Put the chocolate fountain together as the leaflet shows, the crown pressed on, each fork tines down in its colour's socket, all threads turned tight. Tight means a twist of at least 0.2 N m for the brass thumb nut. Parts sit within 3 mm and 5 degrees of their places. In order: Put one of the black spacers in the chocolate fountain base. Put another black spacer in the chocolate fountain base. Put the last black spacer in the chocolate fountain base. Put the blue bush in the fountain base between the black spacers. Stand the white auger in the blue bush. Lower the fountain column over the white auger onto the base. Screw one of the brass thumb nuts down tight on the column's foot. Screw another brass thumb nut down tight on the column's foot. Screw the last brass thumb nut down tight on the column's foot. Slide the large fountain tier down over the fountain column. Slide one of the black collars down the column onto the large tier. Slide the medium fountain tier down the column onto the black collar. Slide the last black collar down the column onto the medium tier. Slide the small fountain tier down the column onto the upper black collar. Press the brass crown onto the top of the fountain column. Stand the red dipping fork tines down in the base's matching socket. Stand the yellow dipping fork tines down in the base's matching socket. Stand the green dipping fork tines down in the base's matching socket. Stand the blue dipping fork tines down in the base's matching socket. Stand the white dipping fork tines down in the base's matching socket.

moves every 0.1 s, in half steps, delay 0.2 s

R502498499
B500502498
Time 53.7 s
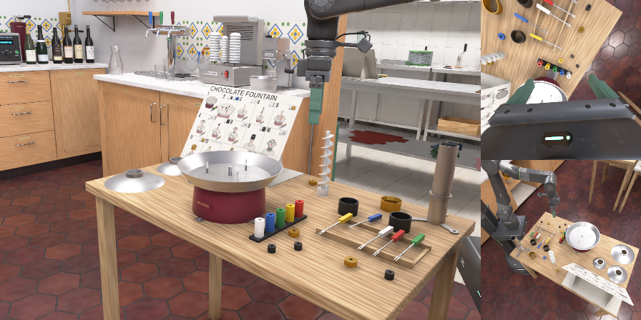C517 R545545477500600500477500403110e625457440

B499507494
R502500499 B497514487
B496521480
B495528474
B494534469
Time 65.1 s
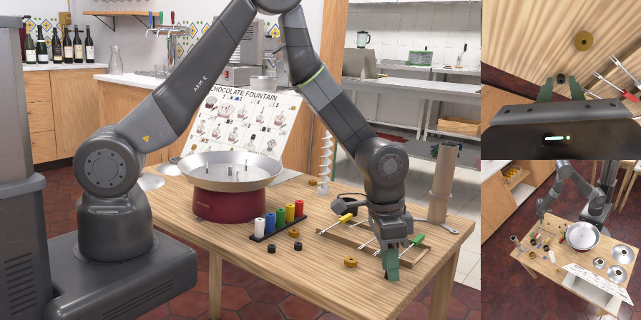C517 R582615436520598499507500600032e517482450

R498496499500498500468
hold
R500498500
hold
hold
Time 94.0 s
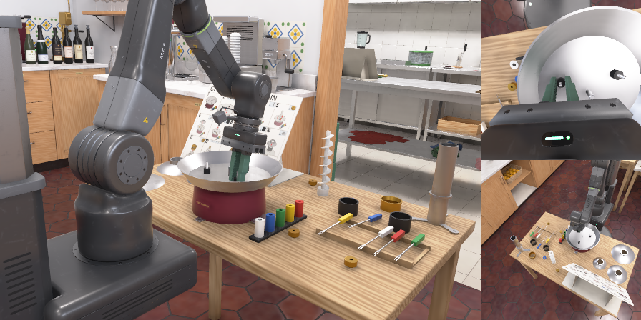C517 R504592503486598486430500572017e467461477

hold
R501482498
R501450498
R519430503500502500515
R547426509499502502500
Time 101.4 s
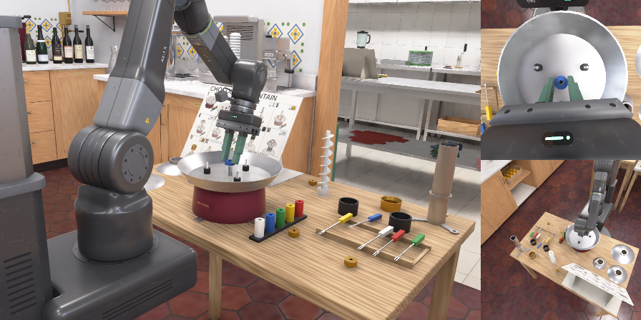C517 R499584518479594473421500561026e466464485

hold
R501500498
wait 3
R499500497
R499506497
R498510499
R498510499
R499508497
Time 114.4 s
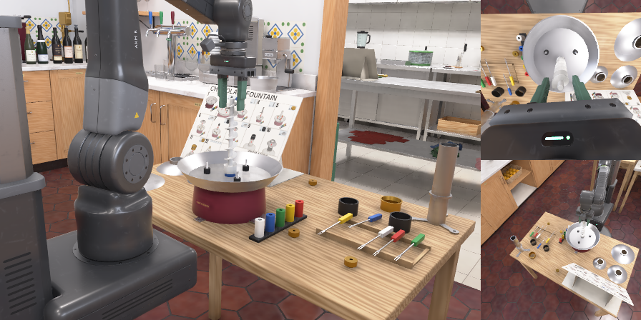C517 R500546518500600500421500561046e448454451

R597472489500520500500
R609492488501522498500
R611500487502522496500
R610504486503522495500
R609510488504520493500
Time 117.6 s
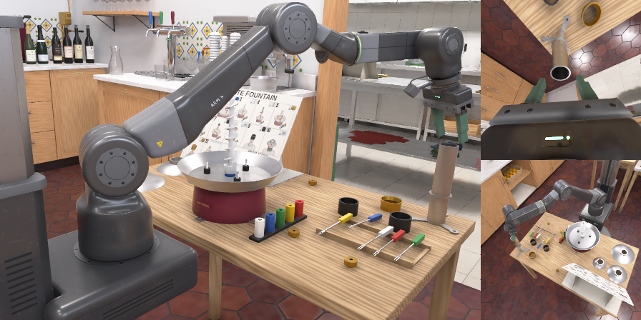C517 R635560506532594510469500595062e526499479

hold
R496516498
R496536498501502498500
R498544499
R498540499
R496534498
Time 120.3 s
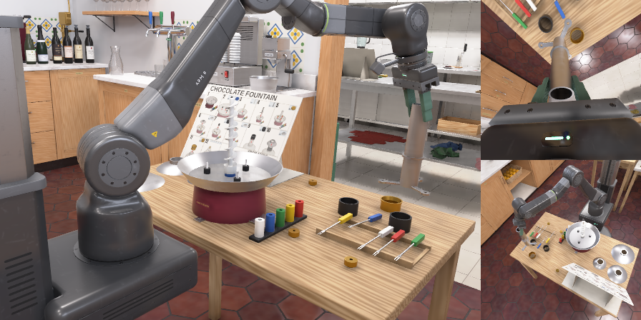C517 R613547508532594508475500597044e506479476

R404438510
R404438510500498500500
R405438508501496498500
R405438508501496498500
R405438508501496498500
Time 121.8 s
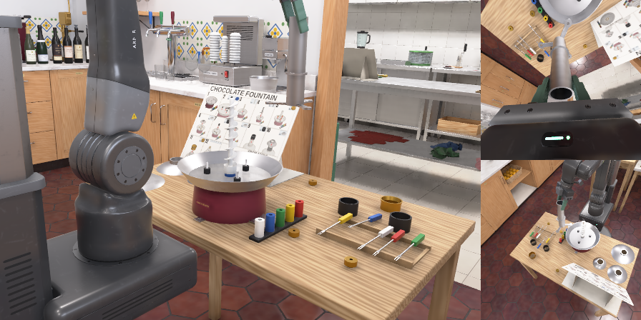C517 R536499515535593512468500595044e447454448

R399464511501500503500
R399490511499504506500
R408514510499508506500
R437536507500506504500
R469546504
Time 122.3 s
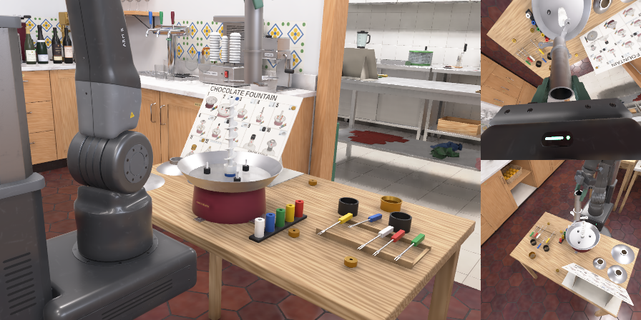C517 R509489518535593512467500594044e440454436

R490532501499502502500
hold
hold
hold
hold
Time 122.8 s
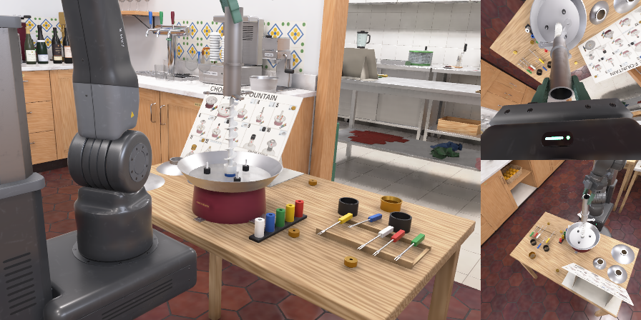C517 R500497519533594510471500596044e440454431

hold
R502500501
R503500499
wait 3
R500506500
R498512499500498500500
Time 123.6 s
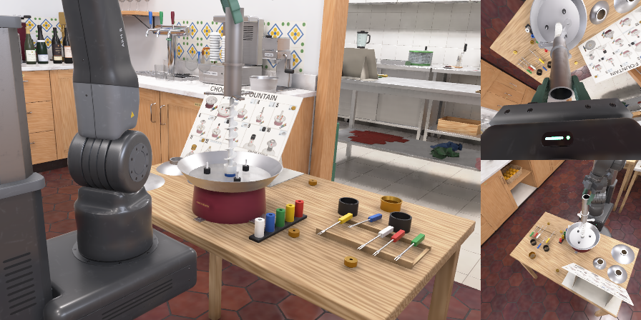C517 R501497519533594510470500596044e440454432

R498516499
R498518499
R500528500
R500540500
R500554500
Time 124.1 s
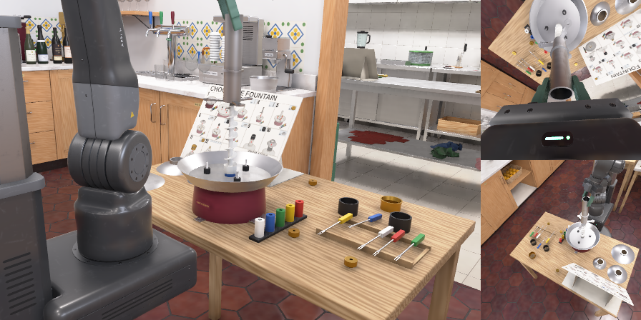C517 R500501519533594511470500595044e440455431

R498564499
R498570499
R501570498
R501570498
R498570499
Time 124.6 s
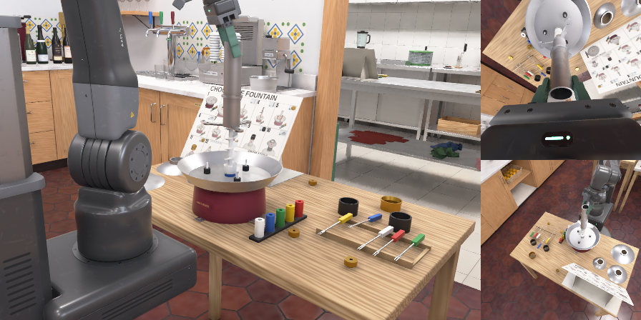C517 R500518519533594511470500595044e440455431

R498566499
R500560500
R501548498
R498536499
R498518499
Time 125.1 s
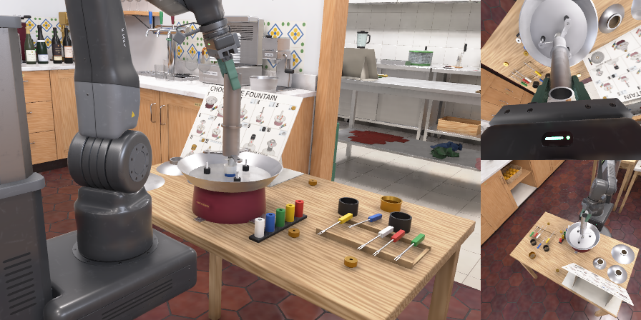C517 R501537519533594511470500595044e441454434

hold
hold
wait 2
R500500500
R500504500500502500500
R500508500
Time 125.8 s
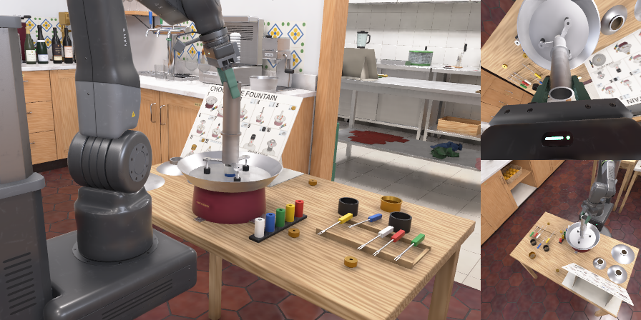C517 R500540519533594510470500595044e442454436

R498510499
R499510497
R501510498
R500508500
R500508500
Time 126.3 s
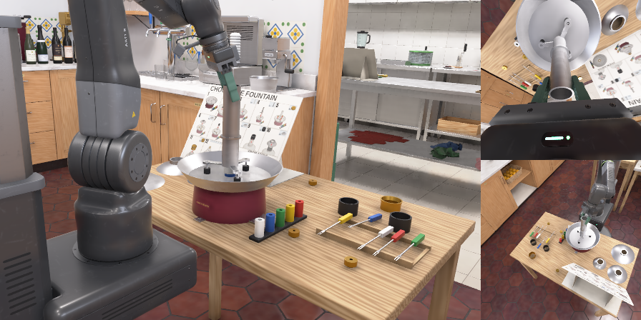C517 R500543519533594510470500596044e442454437

R500508500
R500510500
R498508499
hold
hold
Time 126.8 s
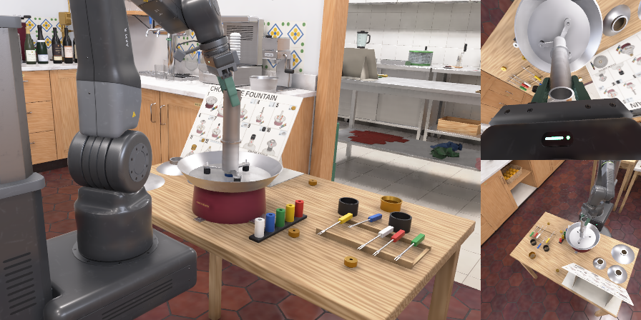C517 R500546519533594510470500596044e442454439

hold
hold
R501502498500500500512
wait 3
R502500501
hold
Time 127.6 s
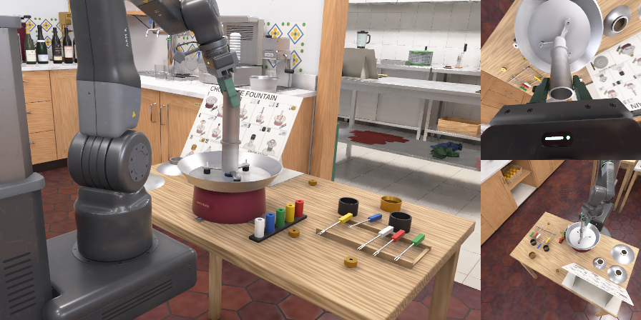C517 R500546519533594510471500596056e442454439

R500482500
R500454500
R508434489498498504485
R525430470496492512500
R543450450493488517500
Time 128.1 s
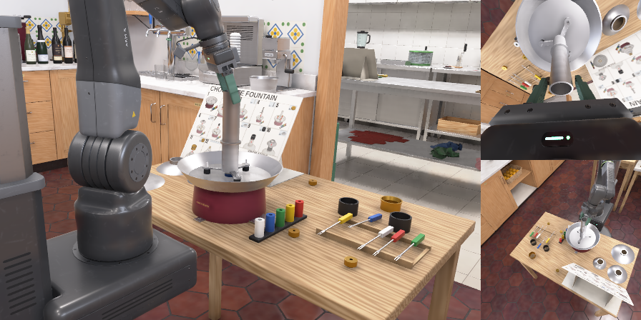C517 R500542519533594510471500596056e442454437

R558482434490484522500
R565508426489482524500
R566522424488482526500
R565530426487480525500
R563542429486480522500
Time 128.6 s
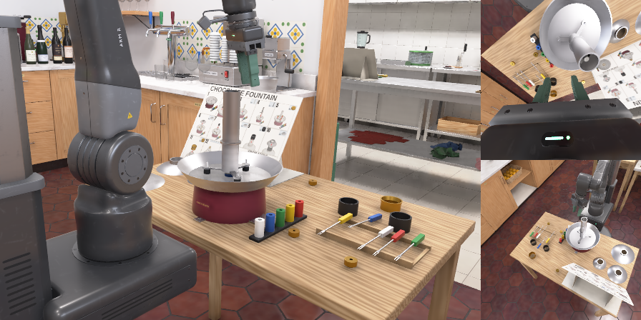C517 R512532505516598507459500591041e439454438

R558554434484478521500
R554564438485478519500
R550572441486478517500
R546576445485478515500
R544578449485478515500
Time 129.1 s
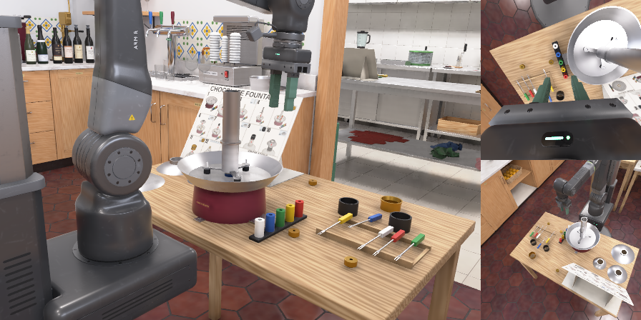C517 R529544486494600496442499581041e454454452

R544580449483478514500
R545578449483478514500
R544578449483478514500
R544578449482478513500
R542578448480478512500
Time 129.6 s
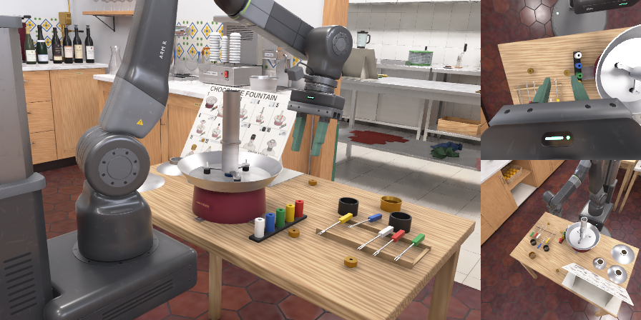C517 R542566472481596480426500567041e477460462

R544578449480476512500
R544578449480476512500
R544576449478478511500
R542576448476478510500
R537570452477478508500
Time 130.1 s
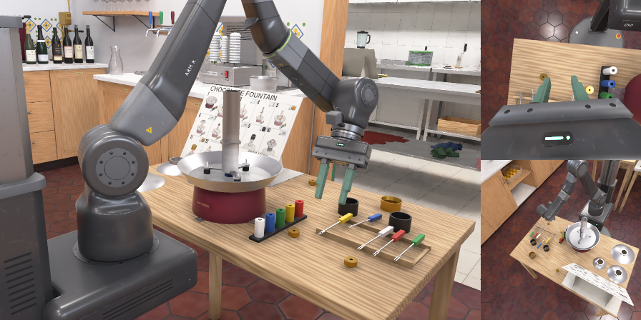C517 R554588458476588459413499550041e502474470

R532556462481482506500
R520536475487488502500
R507514488
R499500497498498499500
hold
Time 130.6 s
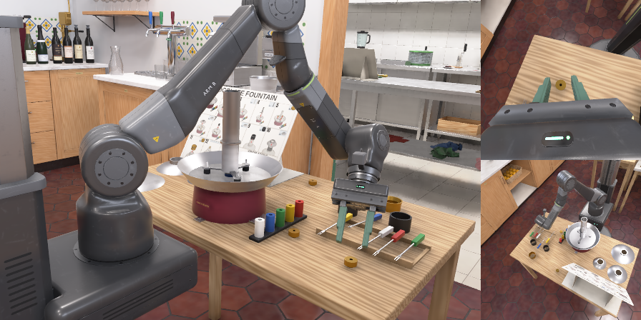C517 R564605446477577440406500535041e519489474

hold
hold
hold
R496498500
hold
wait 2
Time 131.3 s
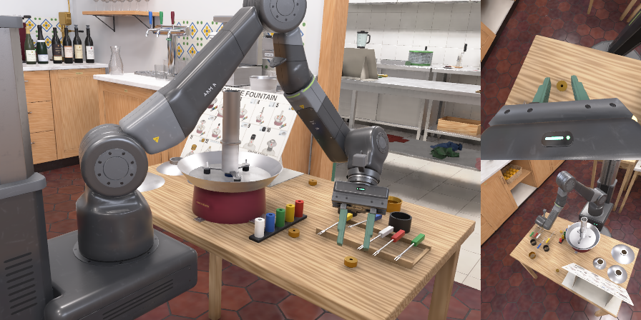C517 R564605446478576439406500534041e519489474

R498518499
R496538498
R496542498
R496532498
R496518498
R497504501
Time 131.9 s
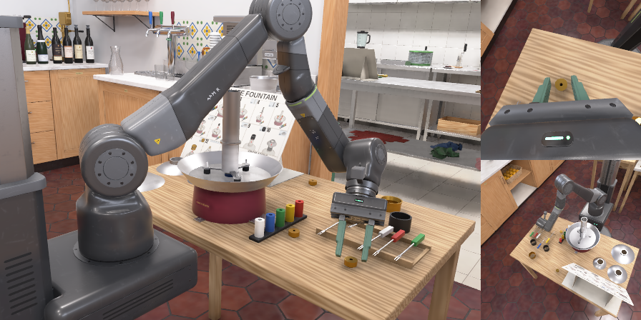C517 R564612446478576439406500534041e522493475

hold
R497498501500500500460
R498498499
hold
hold
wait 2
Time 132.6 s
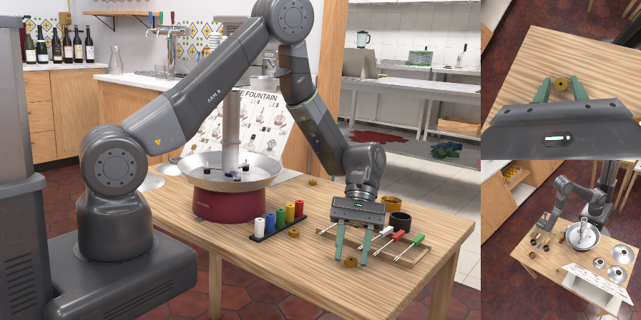C517 R564614446478576439406500534041e523495476

R497494501
R493470501
R482444499501496498500
R453436499503486499500
R425442500503478499500
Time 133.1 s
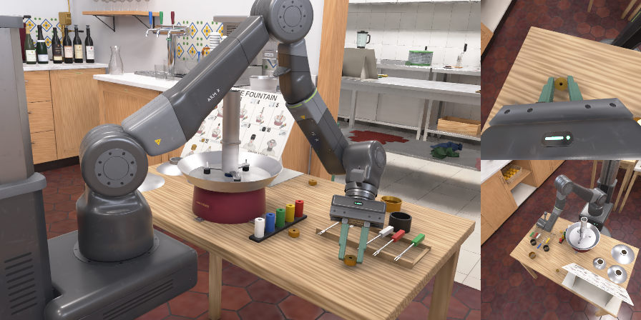C517 R563612446478576439406500534026e522493475

R411448500503474499500
R408454503504472500500
R408458507504472500500
R407460512503472499500
R408462519502472501500
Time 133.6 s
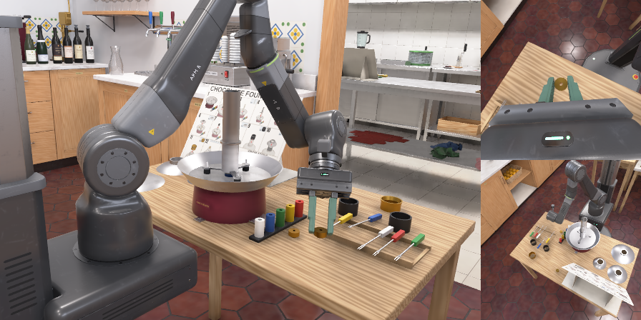C517 R544597446491578439401500514026e501474473

R409464526502470501500
R410468533502470501500
R411472538502470501500
R412476546502470501500
R414478549501470503500
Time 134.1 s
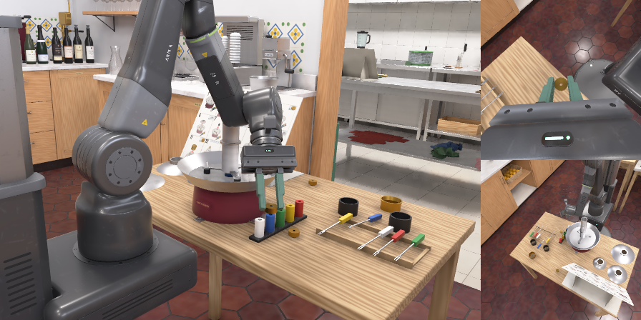C517 R520587452509579440401501486026e474461470

R415480552501470503500
R414480554499468502500
R419480558500468500500
R426480567500468500500
R439482580499468502500
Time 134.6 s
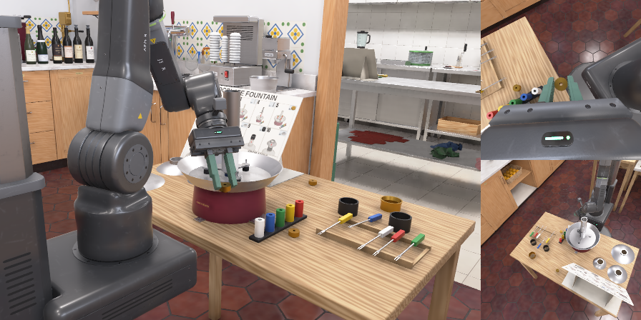C517 R496581465526579445410500457026e451455462

R452486593499468502500
R470490602497470501500
R488492607498472499500
R504496611498474499500
R515498608499476497500
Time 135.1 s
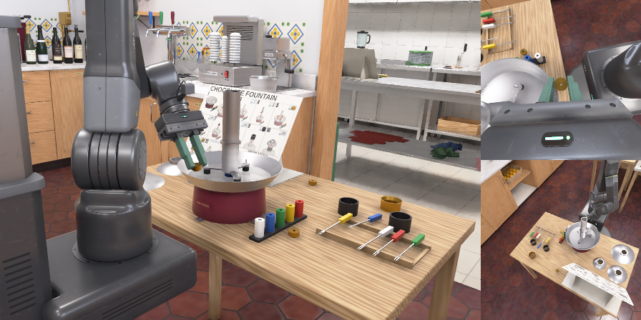C517 R481577487542579455427500432026e444455463

R520500606499478497500
R519504599499478497500
R514520571499484497500
R509532539501492498500
R503524515
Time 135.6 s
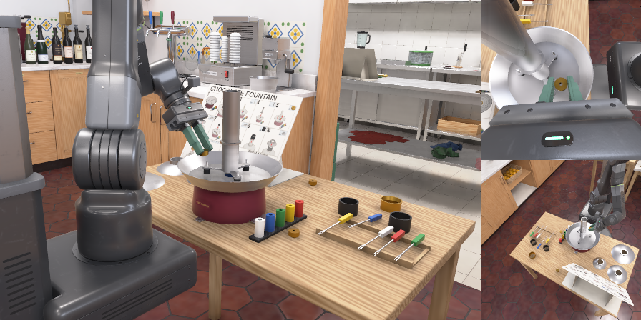C517 R484576516553577464444500417026e443460481

R501508503500498500500
hold
hold
hold
hold
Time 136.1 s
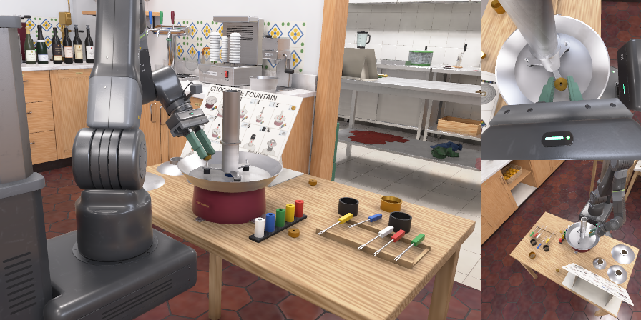C517 R485581521555576466447500415026e442463488

R502498496
hold
hold
R501500498
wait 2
R503502499
R504506497
R501508498
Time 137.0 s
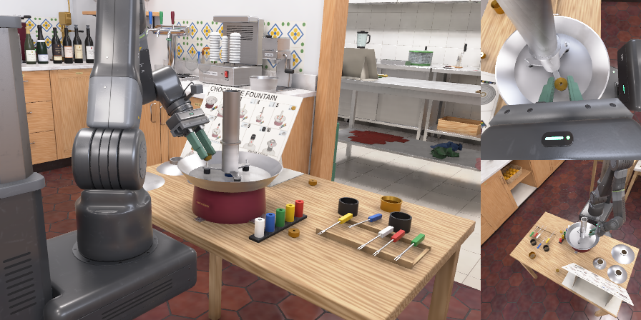C517 R486581521555576466447500415026e442463488

R501508498
R501508498
R501508498
R501508498
R501508498
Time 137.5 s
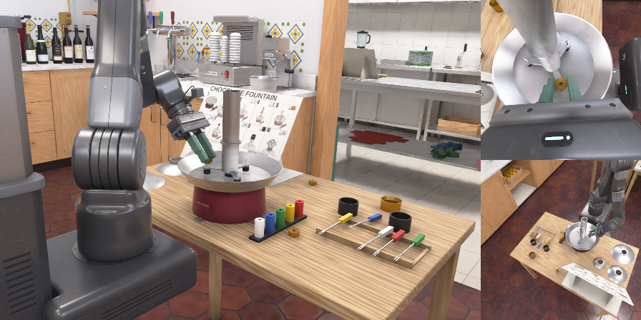C517 R486583521555576466447500415026e443464490

hold
hold
R501500498
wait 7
R501500498500500500510
R501500498500500500504
R500500500
R502506505
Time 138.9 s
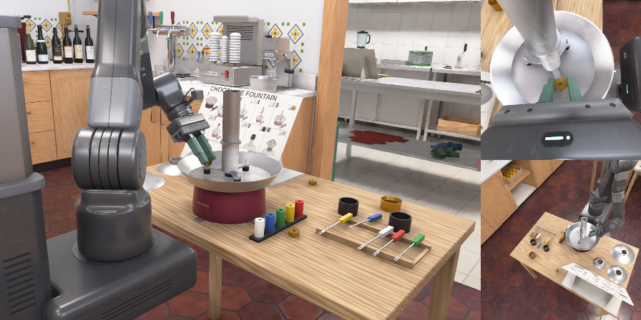C517 R486585521555576466447500415026e443464491

R500510513
R485508519
R472504523
R473502508
R488500484
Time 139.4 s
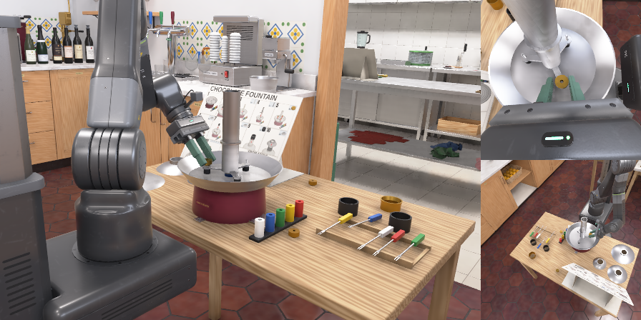C517 R485586522555576465447499415031e442465494

R525498461
R557498458
R551498473
R520498506
R475498534
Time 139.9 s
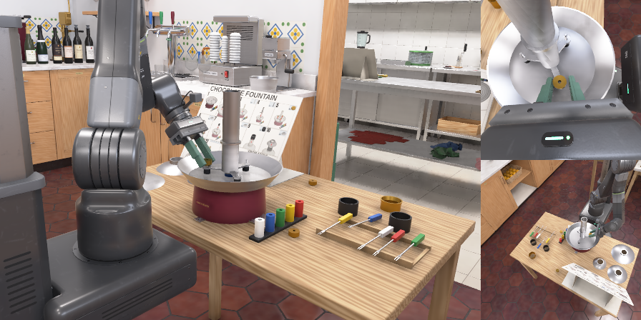C517 R487586520555577467448500415030e443464492

R444498540
R452498522
R481500490
R525500461
R557500458
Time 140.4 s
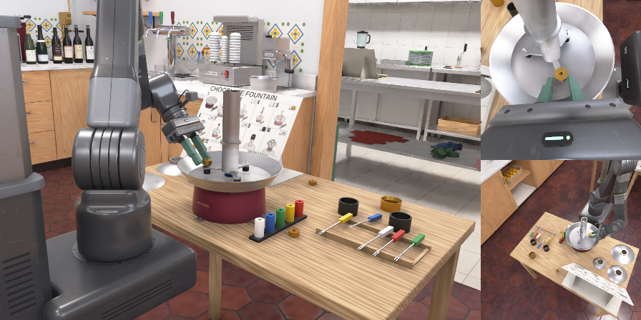C517 R481586524555576466447500415030e440466494

R551500473
R520498504
R475498534
R444500540
R450500521
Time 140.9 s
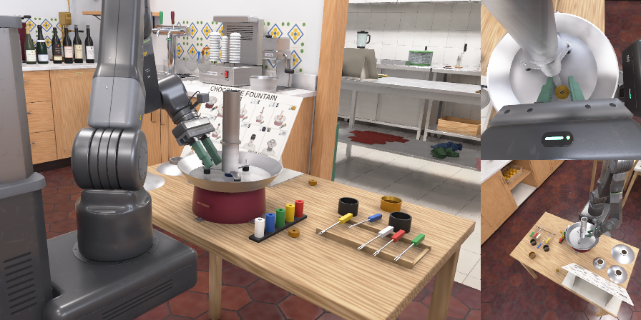C517 R490586519555576466447500415031e444465492

R481500490
R527498462
R557498458
R551500473
R520500504
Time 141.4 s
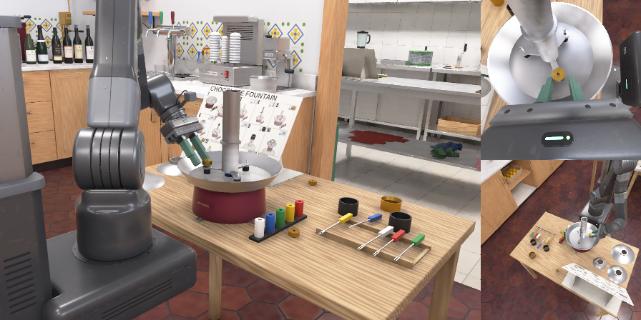C517 R483586522555577467448500414031e441465492

R475500534
R444498540
R449498523
R481500490
R527500462
